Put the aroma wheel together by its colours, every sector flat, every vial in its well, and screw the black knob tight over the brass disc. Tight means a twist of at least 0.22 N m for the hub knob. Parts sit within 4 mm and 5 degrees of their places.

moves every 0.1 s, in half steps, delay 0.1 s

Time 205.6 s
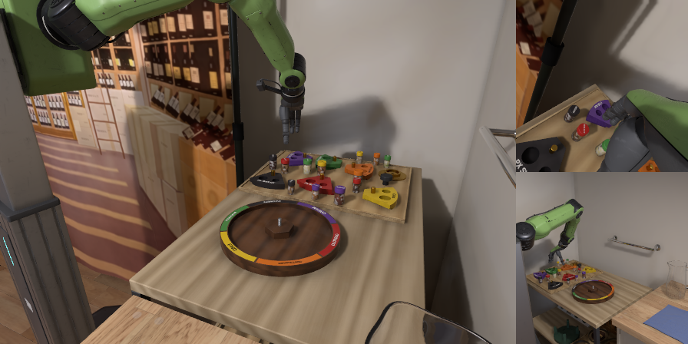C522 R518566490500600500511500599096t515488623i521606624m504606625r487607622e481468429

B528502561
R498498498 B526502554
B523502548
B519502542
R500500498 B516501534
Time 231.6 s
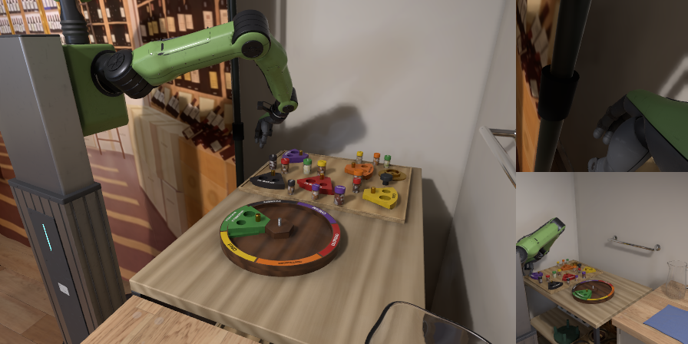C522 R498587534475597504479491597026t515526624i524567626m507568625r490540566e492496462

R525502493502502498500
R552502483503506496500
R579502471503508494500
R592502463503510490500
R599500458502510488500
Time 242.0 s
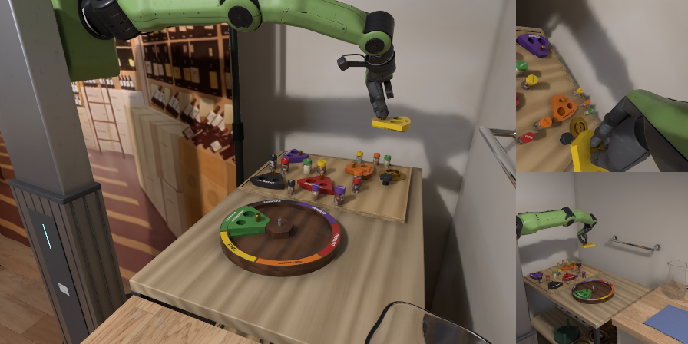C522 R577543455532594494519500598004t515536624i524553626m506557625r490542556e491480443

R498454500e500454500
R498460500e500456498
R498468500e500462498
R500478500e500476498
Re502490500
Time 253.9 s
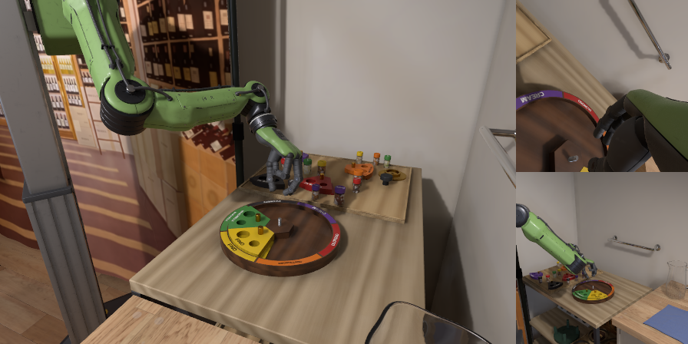C522 R511577418485595472582497443026t515526624i524568626m506567626r490540566e434527403

R573462577509480507500
R571464577511478507500
R571464579511474505500
R571464579509474505500
R569464582509472505500
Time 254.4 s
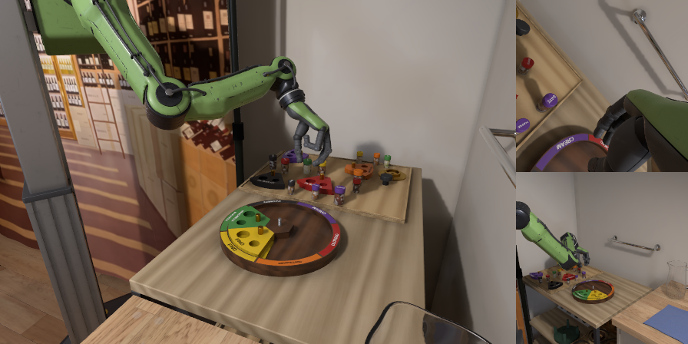C522 R529567438484596477592506461026t515526624i524568626m506567626r490540566e448530421

R567464582509470505500
R568464584507468505500
R566464584507466505500
R564464584504464503500
R562462585504462499500
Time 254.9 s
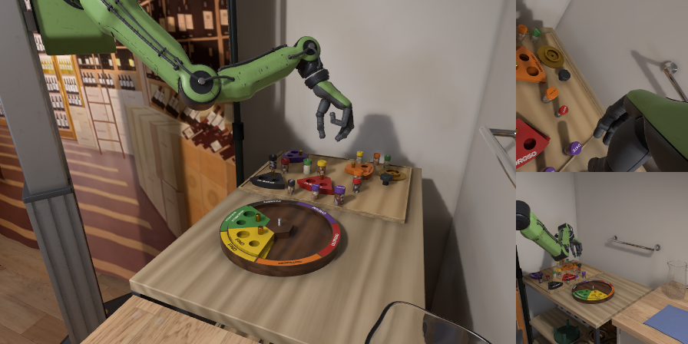C522 R546558459484597479598513488026t515526624i524568626m506567626r490540566e462524441

R560460583502462498500
R555460581502462498500
R553462580499462496500
R549462580499462494500
R545462577497462490500
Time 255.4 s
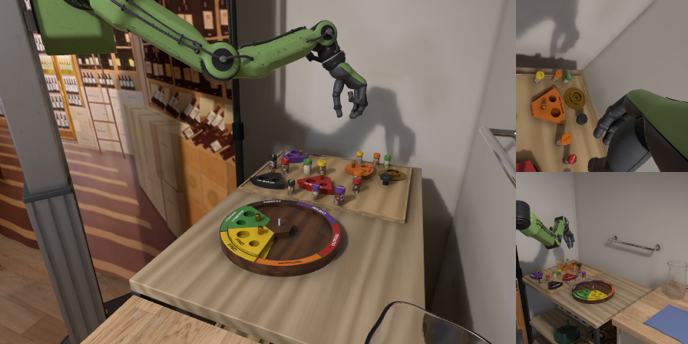C522 R561548480494597476597512522026t515526624i524568626m506567626r490540566e473512459

R542460575496462488500
R540462571496464488500
R537462568496466486500
R530468559496472486500
R523472549496476488500
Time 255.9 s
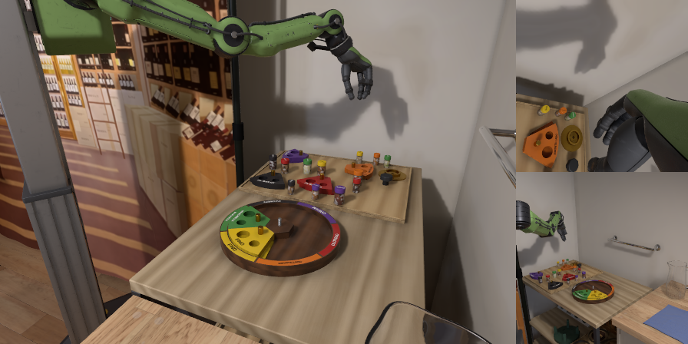C522 R572538498511596473586504551026t515526624i524568626m506567626r490540566e479498471

R517480536497482490500
R512486527497486492500
R506494515
R503496506500498498500
hold
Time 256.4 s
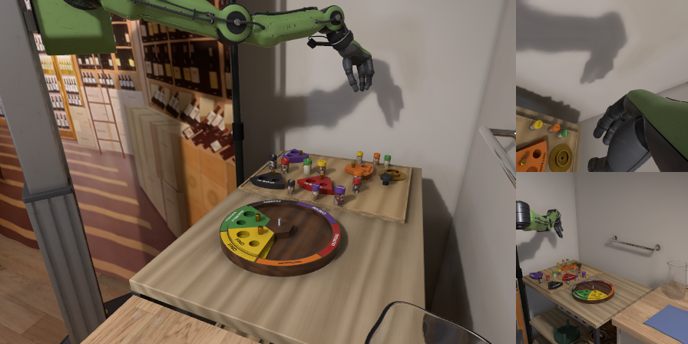C522 R576534505521594472579501561026t515526624i524568626m506567626r490540566e480490476

R498500500
hold
hold
hold
R500506500e500506500
R500516500e500516500
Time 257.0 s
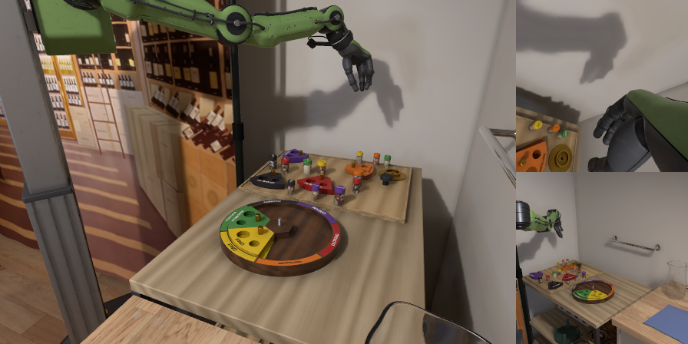C522 R576534505521594473579500561026t515526624i524568626m506567626r490540566e480491476

R500526500e500528500
R500536500e500538500
R500544500e500544500
R500554500e500546500
R500556500e500546500
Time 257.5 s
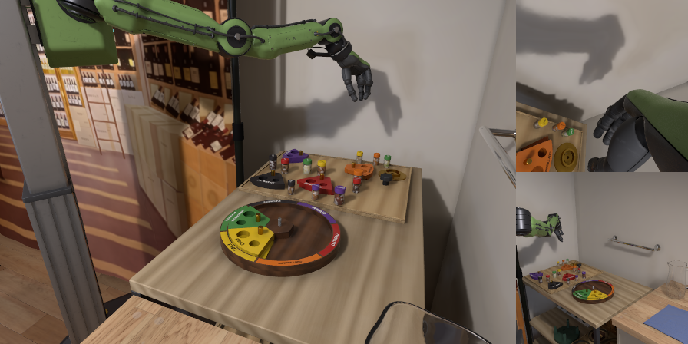C522 R576543505521594473579500561026t515526624i524568626m506567626r490540566e480498476

R500550500e500544500
R500542500e500544500
R500542502e500544500
R500544500e500546500
R500546500e500546500
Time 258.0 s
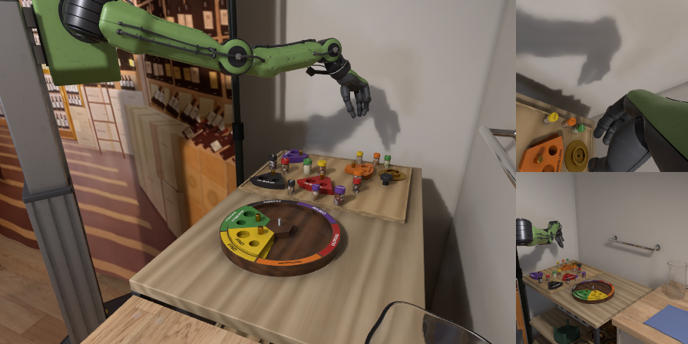C522 R576556505521594473579500561026t515526624i524568626m506567626r490540566e480510476

R500546500e500546500
R500546500e500546500
R500544500e500546500
R500544500e500546500
R500546500e500546500
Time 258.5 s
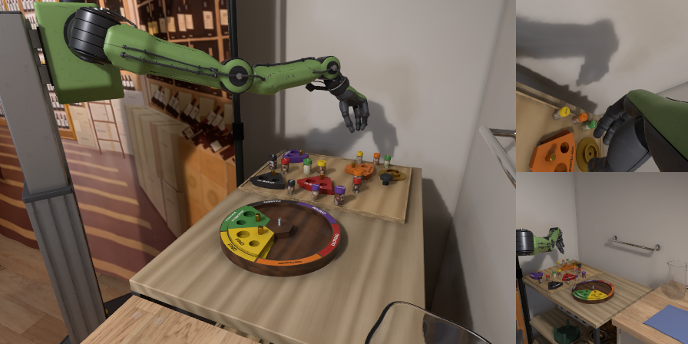C522 R576568505521594473579500561026t515526624i524568626m506567626r490540566e480522476

R500546500e500546500
R500546500e500546500
R500546502e500548500
R500546502e500548500
R498546500e500548500
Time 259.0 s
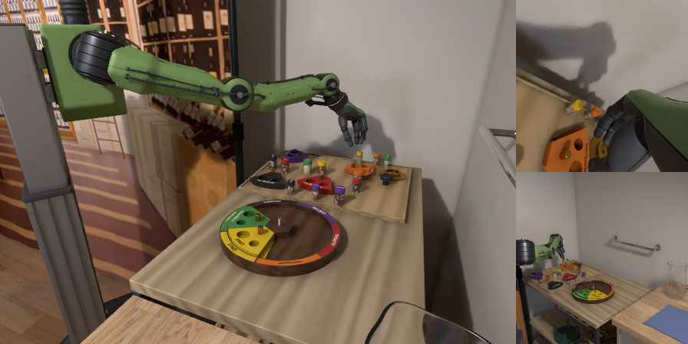C522 R576580505521594473579500561026t515526624i524568626m506567626r490540566e480534476

R500540500e500544500
R500532500e500544500
R500520500e500532500
hold
hold
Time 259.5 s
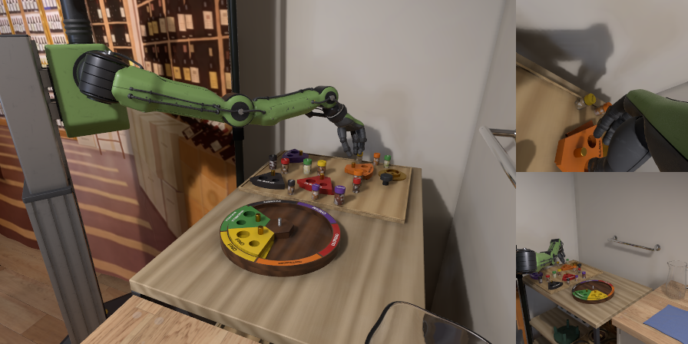C522 R576588505521594473579500561026t515526624i524568626m506567626r490540566e480545476

hold
hold
hold
R502514500
R502526500
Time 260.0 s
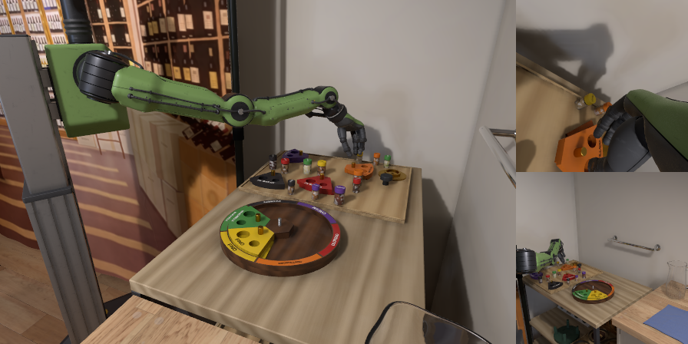C522 R576588505521594472579500561026t515526624i524568626m506567626r490540566e480545476

R502534500
R500536502
R500532502
R500524502500500500500
R500512500
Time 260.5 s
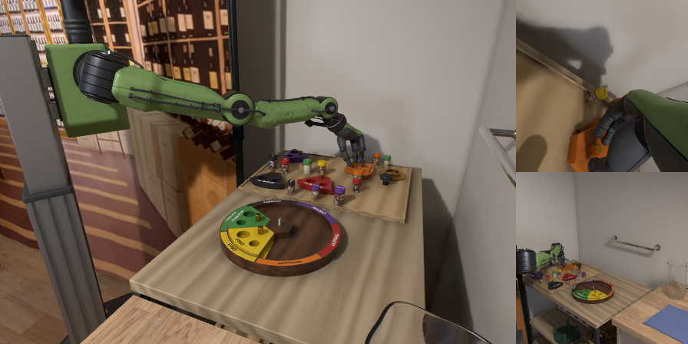C522 R576596505521594473579500561026t515526624i524568626m506567626r490540566e480544476

hold
hold
R500502500500500500500t500505500i500495500m500495500
Ri500494500m500494500
Rt500505500i500494500m500494500
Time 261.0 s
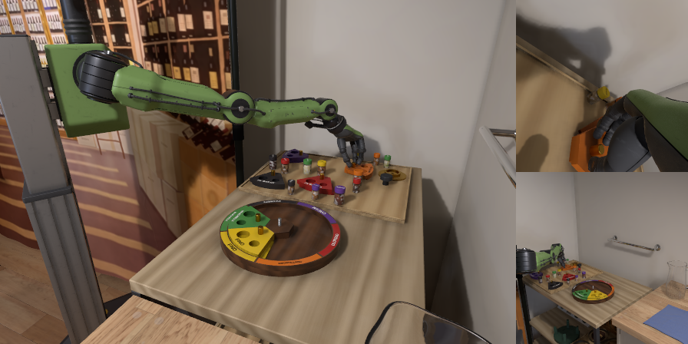C522 R576597505521594473579500561021t515529625i524565626m506564626r490540566e480543477

Rt500505500i500493500m500494500
Rt500505500i500493500m500494500
Rt500505500i500493500m500494500
Rt500500499i499493499m500494499
Rt500504499i499497499m500498499
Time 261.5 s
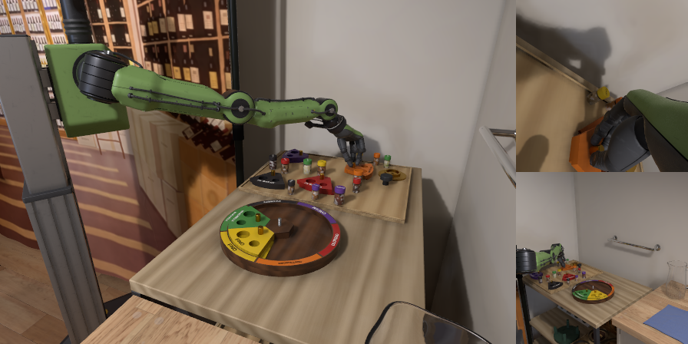C522 R576597505521594473579500561007t515534625i524556626m506556626r490540566e480543477

Rt501510497i499497498m500496497r500500499
Rt502515495i499497498m500495497r500500497
Rt502515495i499496498
Rt501509497i499497499m499495498r500500497
Rr500500497
hold
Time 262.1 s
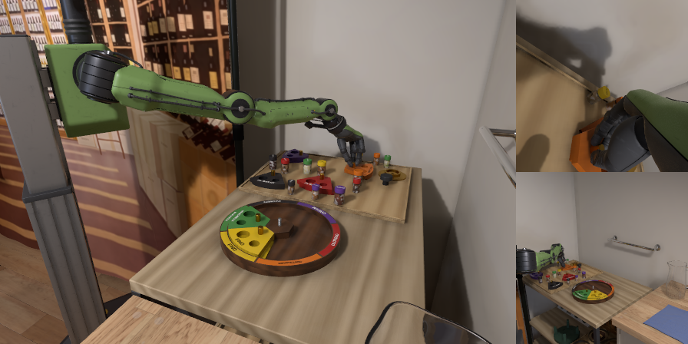C522 R576597505521594473579500561005t515536624i524555625m506556626r490540562e480543477

Rr500500497
hold
Rt500509498r500501497
hold
hold
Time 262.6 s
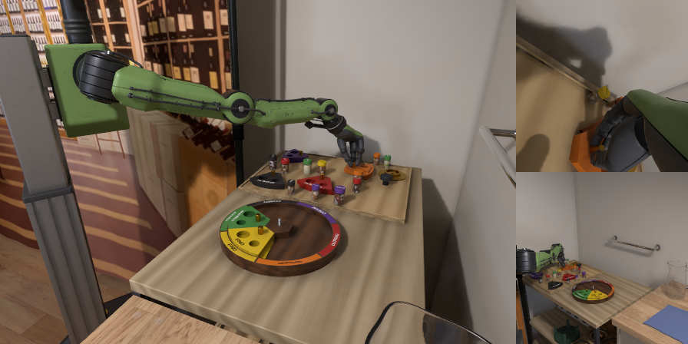C522 R576597505521594473579500561005t515535624i523555625m506556626r490541558e480543477

Rr500501499
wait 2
Rm500495497r500501499
R500498500
R500486500e500488500
R500470500e500472500
R500452500e500462498
R498446500e498464498
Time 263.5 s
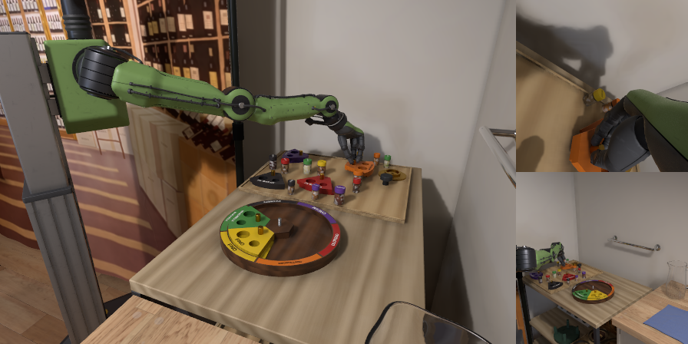C522 R576593505521594473579500561005t515536624i524555625m506556625r490543556e480540477

R498450500e500462498
R500454500t500510496i499495498m500493497e500458500
R500458500t500511496e500458500
R500458500e500458500
R500458500t500512496e500458500
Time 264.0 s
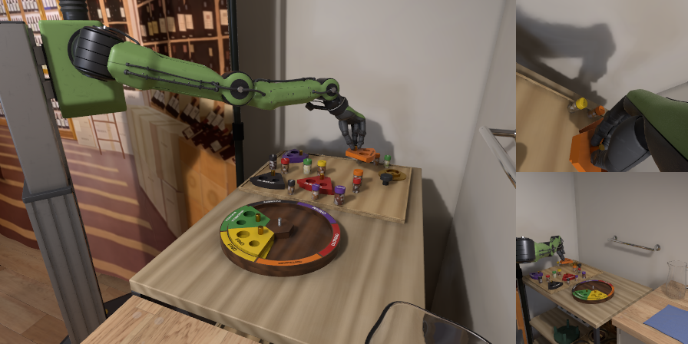C522 R576581505521594473579500561005t515536624i524555625m506556626r490543555e480530476

R500458500m499492496e500462500
R500460500e500464500
R500462500e500464500
R500470500e500462500
Re500466500
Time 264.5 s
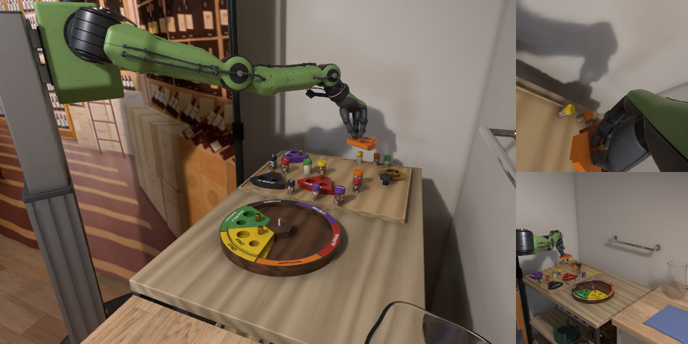C522 R576571505521594473579500561004t515536624i524555625m505556625r490543555e480520476

R498496500
R498500500
hold
hold
hold
